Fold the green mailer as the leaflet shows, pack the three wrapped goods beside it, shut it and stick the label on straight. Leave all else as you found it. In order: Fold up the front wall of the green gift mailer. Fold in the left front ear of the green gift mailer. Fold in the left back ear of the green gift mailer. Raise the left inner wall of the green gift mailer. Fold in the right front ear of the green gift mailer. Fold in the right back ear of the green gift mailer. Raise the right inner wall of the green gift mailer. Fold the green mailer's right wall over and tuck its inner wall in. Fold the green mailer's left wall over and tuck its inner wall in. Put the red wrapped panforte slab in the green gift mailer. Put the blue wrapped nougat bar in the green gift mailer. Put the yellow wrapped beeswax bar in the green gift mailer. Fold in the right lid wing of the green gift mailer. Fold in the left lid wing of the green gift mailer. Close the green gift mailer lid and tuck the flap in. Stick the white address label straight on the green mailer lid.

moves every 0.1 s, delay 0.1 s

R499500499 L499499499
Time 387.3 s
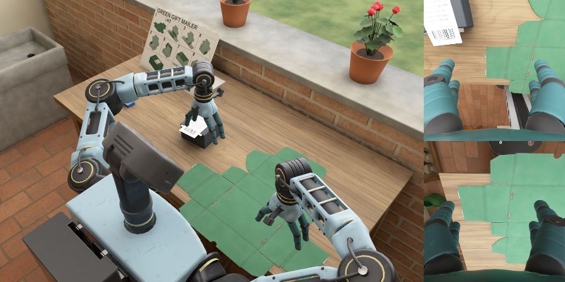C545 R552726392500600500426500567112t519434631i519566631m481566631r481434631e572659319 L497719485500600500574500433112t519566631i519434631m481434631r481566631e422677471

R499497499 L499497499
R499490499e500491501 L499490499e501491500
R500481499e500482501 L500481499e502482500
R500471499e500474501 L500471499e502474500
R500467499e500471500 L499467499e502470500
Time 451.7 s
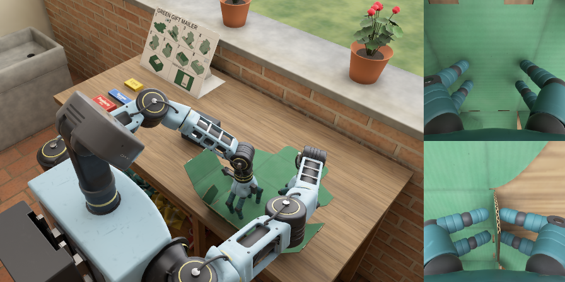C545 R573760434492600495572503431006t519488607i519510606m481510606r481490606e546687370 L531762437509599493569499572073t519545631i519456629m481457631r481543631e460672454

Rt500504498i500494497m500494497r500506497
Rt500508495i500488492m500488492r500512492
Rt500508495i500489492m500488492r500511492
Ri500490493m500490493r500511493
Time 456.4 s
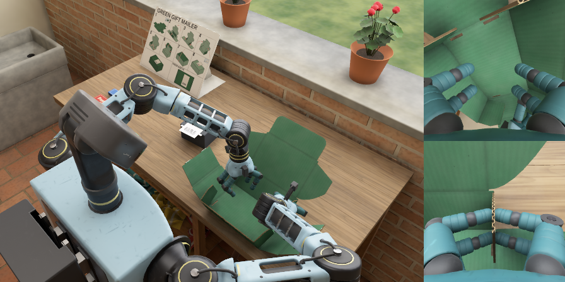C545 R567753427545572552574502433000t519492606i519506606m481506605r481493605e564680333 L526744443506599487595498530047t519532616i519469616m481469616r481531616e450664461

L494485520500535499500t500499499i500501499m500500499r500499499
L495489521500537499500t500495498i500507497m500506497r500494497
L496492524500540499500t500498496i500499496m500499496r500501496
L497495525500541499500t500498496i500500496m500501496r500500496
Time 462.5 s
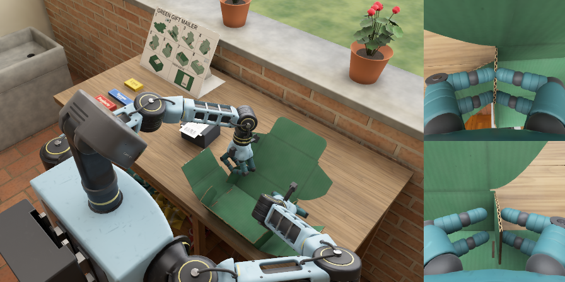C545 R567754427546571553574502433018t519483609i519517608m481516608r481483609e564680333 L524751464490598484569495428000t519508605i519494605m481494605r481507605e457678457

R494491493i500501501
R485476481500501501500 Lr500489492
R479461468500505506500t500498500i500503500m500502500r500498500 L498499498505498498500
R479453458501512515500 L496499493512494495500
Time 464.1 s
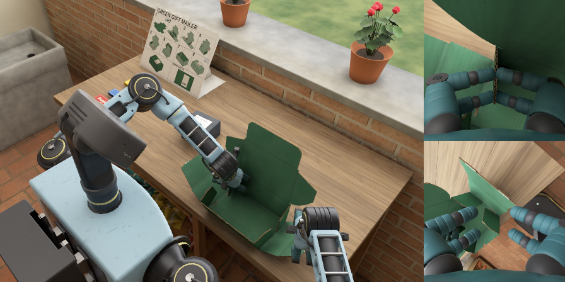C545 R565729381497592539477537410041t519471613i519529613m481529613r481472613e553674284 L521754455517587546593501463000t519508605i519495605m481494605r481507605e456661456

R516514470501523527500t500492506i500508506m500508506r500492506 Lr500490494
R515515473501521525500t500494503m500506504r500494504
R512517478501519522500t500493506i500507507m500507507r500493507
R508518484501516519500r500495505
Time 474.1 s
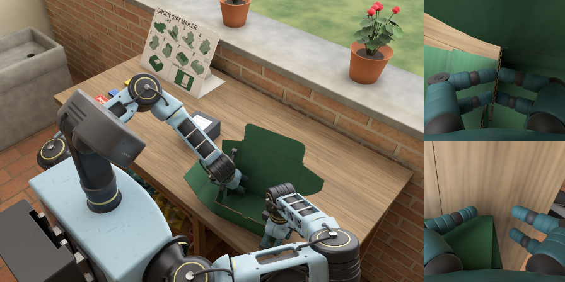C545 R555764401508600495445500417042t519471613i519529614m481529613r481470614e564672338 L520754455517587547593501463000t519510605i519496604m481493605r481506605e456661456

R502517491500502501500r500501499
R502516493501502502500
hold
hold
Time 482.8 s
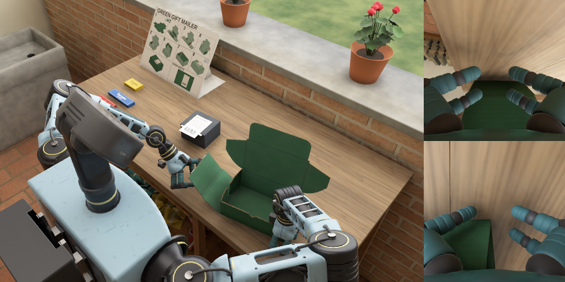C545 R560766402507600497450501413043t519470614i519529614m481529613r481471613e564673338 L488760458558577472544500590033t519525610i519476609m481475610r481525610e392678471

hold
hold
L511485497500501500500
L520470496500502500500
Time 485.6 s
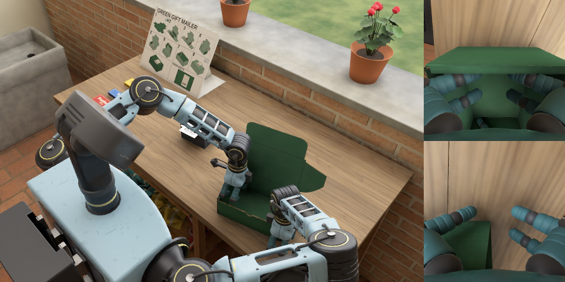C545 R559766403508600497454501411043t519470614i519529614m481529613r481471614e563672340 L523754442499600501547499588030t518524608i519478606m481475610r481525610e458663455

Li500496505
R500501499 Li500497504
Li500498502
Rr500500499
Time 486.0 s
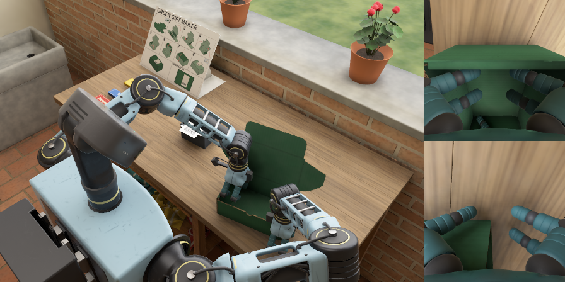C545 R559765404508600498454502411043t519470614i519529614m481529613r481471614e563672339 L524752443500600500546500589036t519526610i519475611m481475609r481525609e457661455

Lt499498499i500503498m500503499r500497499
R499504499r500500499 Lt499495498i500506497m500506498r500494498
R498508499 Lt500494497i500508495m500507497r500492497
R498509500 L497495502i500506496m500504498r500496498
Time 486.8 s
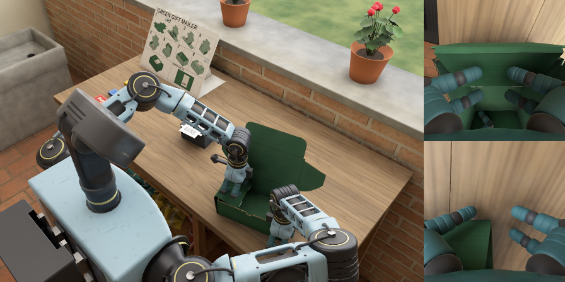C545 R558766404508600499453503412043t519470614i519529614m481529613r481471613e563673339 L523746443501600500547499588033t519524609i519475609m481476609r481524609e455658456

L499493500499500500500i500499501
hold
Lt500499500
Li500501500
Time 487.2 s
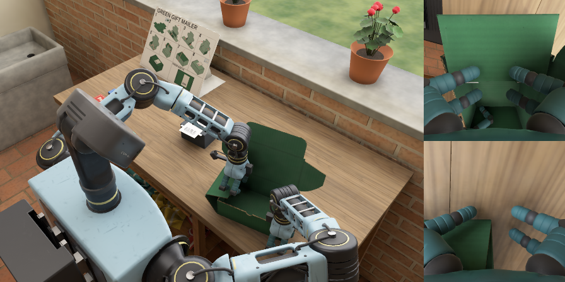C545 R558766404508600499453503412043t519470614i519529614m481529613r481471613e564673339 L523745443501600499547500588035t519525610i519474610m481475609r481525609e454657456

R500500500500500500500
hold
hold
hold
hold
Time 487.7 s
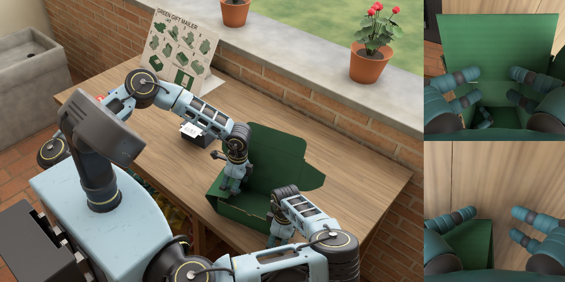C545 R559766404507600500453504412043t519470614i519529614m481529613r481471613e564673338 L523745443501600499547500588033t519525610i519475610m481475609r481525609e454657456

R498504499498499499500 L499494500
R497507498496499499500r500498501 L499487501500500499500
R497508498 L497472503499500496500
Rr500499501 L491460507496499492500
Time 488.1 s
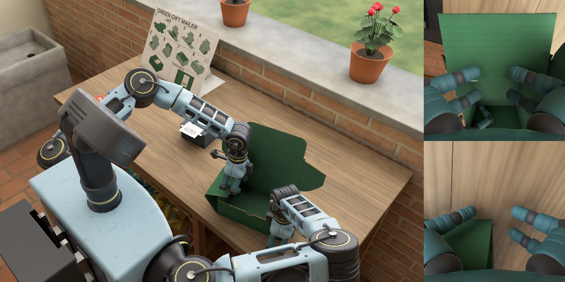C545 R559766404508600499454503411043t519470614i519529614m481529613r481471613e563673339 L523742443502600499547500588033t519525610i519475610m481475609r481525609e453655456

L477456515492499485500
Rr500501500 L462461522488500479500
L448477529486500475500
L440493531485501474500
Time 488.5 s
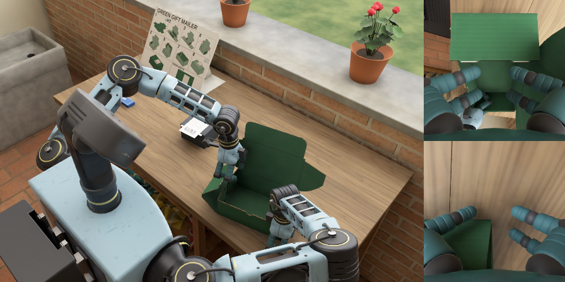C545 R558766404508600499454503411043t519470614i519529614m481529613r481470614e563673339 L517730447518598492546499589033t519525610i519475610m481475609r481525609e432650466

L438511531486500475500
L440525529487500477500
L449539525489500480500
L459550520490500483500
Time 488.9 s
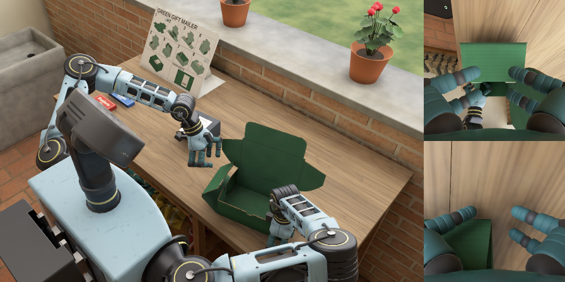C545 R558766404508600499454503411043t519470614i519529614m481529613r481471614e563673339 L497734457546586477546499589033t519525610i519475610m481475609r481525609e399662472

L473560513492500486500
L486564506494500490500
L494549503497499494500
L498529500
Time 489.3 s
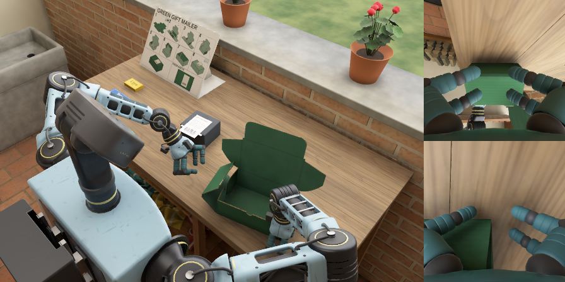C545 R558766404508600499454503411043t519470614i519529614m481529613r481471614e563673339 L490752461556577470546500589033t519525610i519475610m481475609r481525609e392674471

L499512500
hold
hold
hold
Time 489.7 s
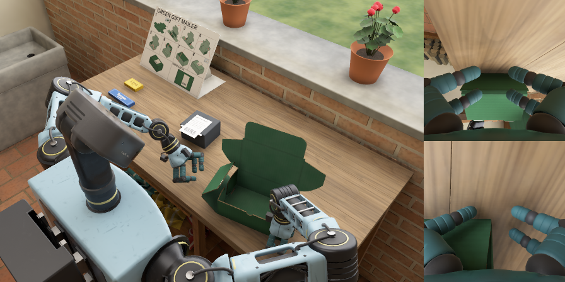C545 R558766404508600499454503411043t519470614i519529614m481529613r481471614e563673339 L490755461557577471546500589033t519525610i519475610m481475609r481525609e392675471

hold
hold
L514511491
L527520483
L535520479
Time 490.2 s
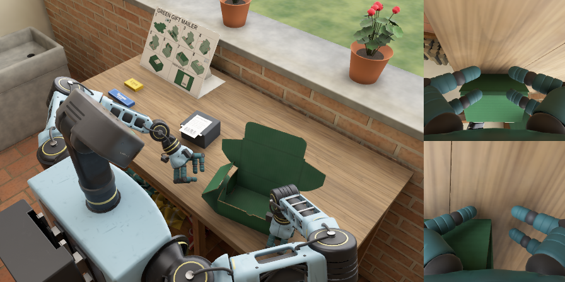C545 R558766404508600499454503411043t519470614i519529614m481529613r481471614e563673339 L493757459557577470546500589033t519525610i519475610m481475609r481525609e397676472

L534512480
L529500484500499498500
L524491486
L522486488499500497500
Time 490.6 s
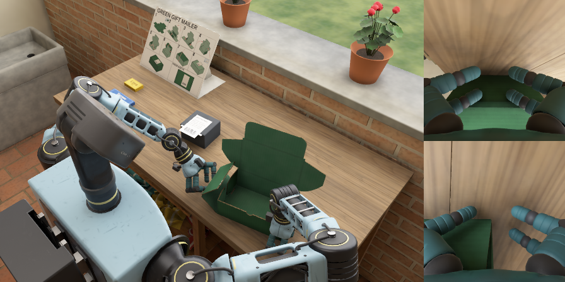C545 R558766404508600499454503411043t519470614i519529614m481529613r481471614e563673339 L503759453558576471545500589033t519525610i519475610m481475609r481525609e407676474

L521484488498500497500
L520484489498500496500
L519483490498500495500
L516481491497500494500
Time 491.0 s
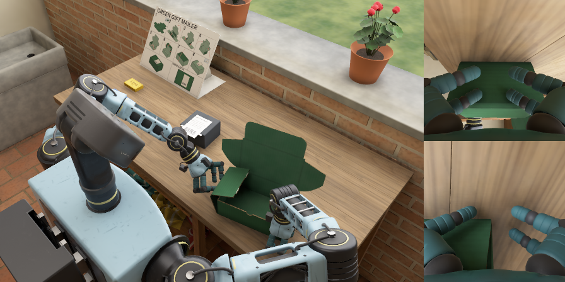C545 R558766404508600499454503411043t519470614i519529614m481529613r481471614e563673339 L509755450560574469545500589033t519525610i519475610m481475609r481525609e411675474

L515479492497500494500
L515480492497500495500
L516483492498500496500
L517490491499500498500
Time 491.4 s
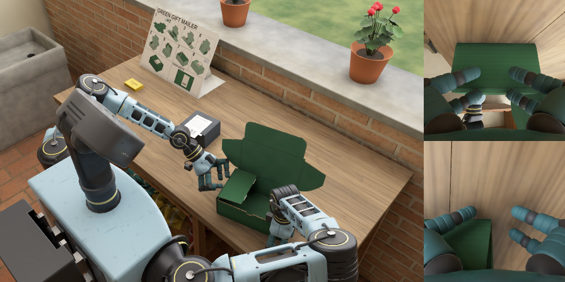C545 R558766404508600499454503411043t519470614i519529614m481529613r481471614e563673339 L515748447565569467545500589033t519525610i519475610m481475609r481525609e412674474

L517496491501500502500
L514502492506500512500
L510506494512500523500
L506508497518500533500t500501500i500499500e563459482
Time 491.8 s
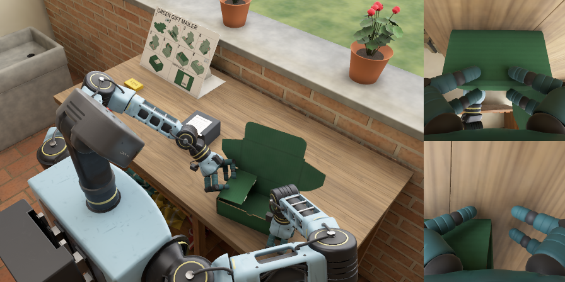C545 R558766404508600499454503411043t519470614i519529614m481529613r481471614e564673339 L519748445555579471546501589033t519524609i519476609m481475609r481525609e421669473

L503509500521500539500
L502511501523499541500
L500512502522499540500
L498514501518500532500
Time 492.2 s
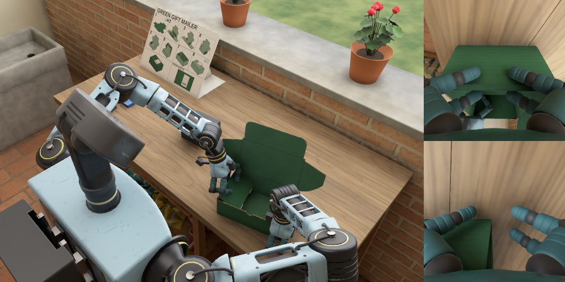C545 R558766404508600499454503411043t519470614i519529614m481529613r481471614e563673339 L519752445521597489546500589034t519525609i519475609m481475609r481525609e442659465

L497516501513500523500r500501501
L497513500508500514500
hold
L499504501t499500500
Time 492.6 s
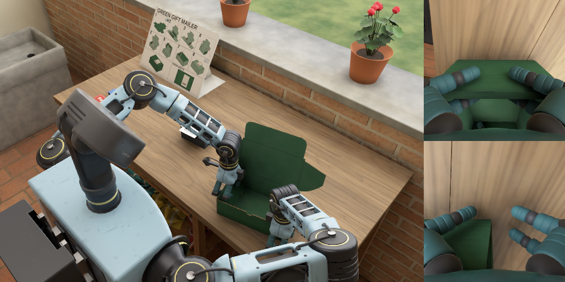C545 R558766404508600499454503411043t519470614i519529614m481529613r481471614e563673339 L518756446501600500546500589035t519525610i519475609m481475609r481525609e453661458

Lm500500501
hold
hold
hold
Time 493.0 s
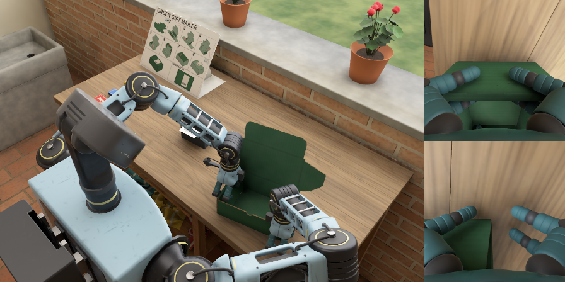C545 R558766404508600499454503411043t519470614i519529614m481529613r481471614e563673339 L517756446500600500546500589035t518525610i519475609m481475610r481525610e453661458

L499508501499500499500m500499501e498510504
L498515502499501498500e496517507
L497521503t501500500
L497521503499501498500
L493517504501500502500
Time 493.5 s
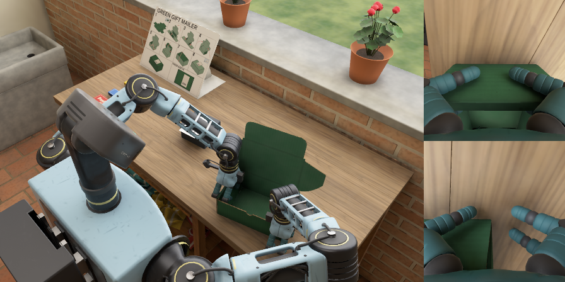C545 R558766404508600499454503411043t519470614i519529614m481529613r481471614e563673339 L517760446502600499546500589035t518525610i519475610m481475610r481525610e452665460

L489511506503500505500e501511501
L486505507505500508500m500499500e502509500
L485503508505500510500
Rr500500499 L487507507r500499500
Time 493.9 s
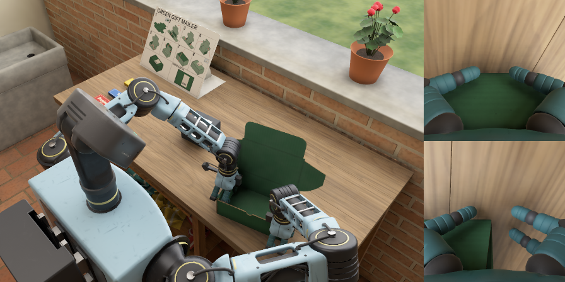C545 R558766404508600499454503411043t519470614i519529614m481529613r481471614e563673340 L515763448497600502546500589035t519525610i519475610m481475610r481525610e453668460

L491511506502500503500m500500501
L494516504500501500500m500500501
R500507498498500500500 L494519504499501498500m500500501r500500501
L494516504
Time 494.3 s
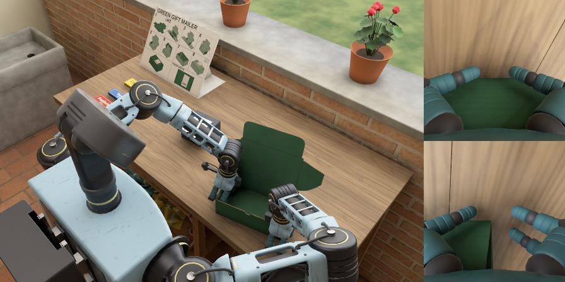C545 R558766404509600498455503411043t519470614i519529614m481529613r481471613e563673340 L513765448492600504546500589035t519525610i519475610m481475609r481524609e454670459

Lm500499501
Lr500501501
hold
hold
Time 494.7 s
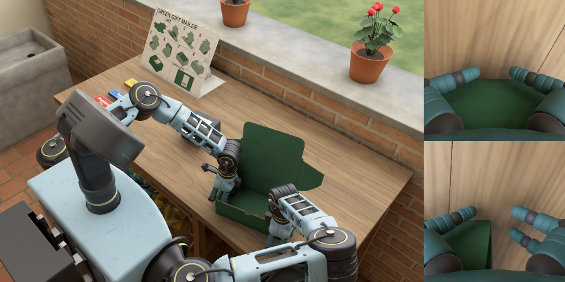C545 R558766404509600498455502411043t519470614i519529614m481529613r481471613e563673341 L514765448494600504546499589035t519525610i519475610m481475609r481524609e454670459

Lr500502501
Lm500499502
R501505498 L495509503
R500504498 L496505503
R495504500498502500500 L494505505
R488504502499503500500 L489505509499503499500m500499502
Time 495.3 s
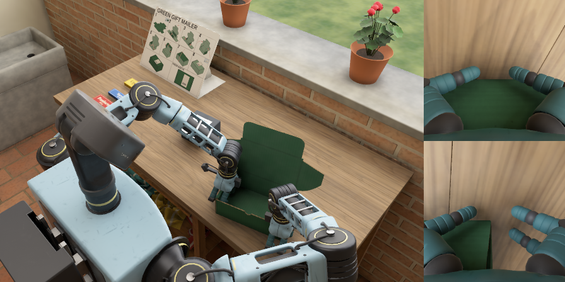C545 R558766404509600498455502411043t519470614i519529614m481529613r481471613e563673341 L514765448493600504546500589035t519525610i519475610m481475609r481525609e453670459

R479504504499505500500 L483505515499505499500r500502501
R471504507499506500500 L477505519499506500500e478502515
R465504509498507500500 L473505523499507500500e475505517
R460504511499508500500 L469505526500508500500e469505519
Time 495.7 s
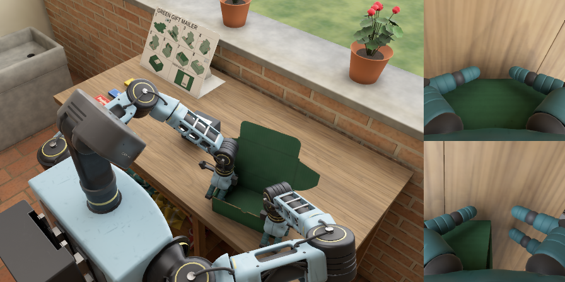C545 R550766406508600498450502413043t519470614i519529614m481529613r481471613e562673344 L509765453494600504550500586035t519525610i519475610m481475610r481525610e448669463

R457504512499509500500 L468505527499509500500
R455504512499509500500 L467505528499509500500m500499501e467504517
R455504512499509500500 L467505528499509500500e466506516
R455504512499509500500 L468505528500509500500e467506514
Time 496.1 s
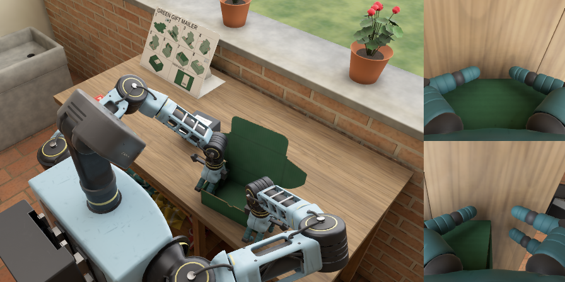C545 R539766410508600497443502418043t519470614i519529614m481529613r481471613e559674351 L501765459495600504557500582035t519525610i519475610m481475610r481525610e439670468

R456504512499509500500 L469505527500509500500e468504512
R459504512499509500500 L471505525500508500500e471505510
R465504510499508500500 L474505522499507500500
R472504508499506500500 L478505518499506500500m500499500
